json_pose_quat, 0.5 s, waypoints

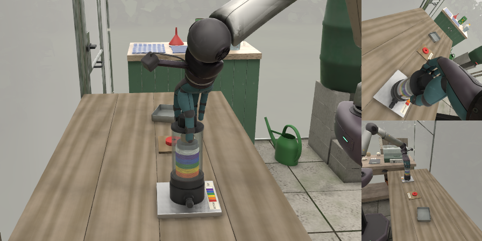R 524 203 178, 0 0 -100, 34 -94 0, 63, tips 17 6 125, 22 84 125, 4 85 125, -12 79 122, -28 81 109. Base. Camera 424 1017 499, 13 -93 -35, -99 -13 0
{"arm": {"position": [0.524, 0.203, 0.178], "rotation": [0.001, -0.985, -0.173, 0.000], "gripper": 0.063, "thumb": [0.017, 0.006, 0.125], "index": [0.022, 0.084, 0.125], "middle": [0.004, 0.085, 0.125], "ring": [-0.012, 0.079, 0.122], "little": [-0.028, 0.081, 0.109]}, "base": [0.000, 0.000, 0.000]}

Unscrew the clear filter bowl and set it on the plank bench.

{"arm": {"position": [0.519, 0.205, 0.179], "rotation": [0.002, -0.706, -0.708, 0.003], "gripper": 0.048, "thumb": [0.015, 0.019, 0.124], "index": [0.021, 0.075, 0.124], "middle": [0.004, 0.081, 0.125]}}
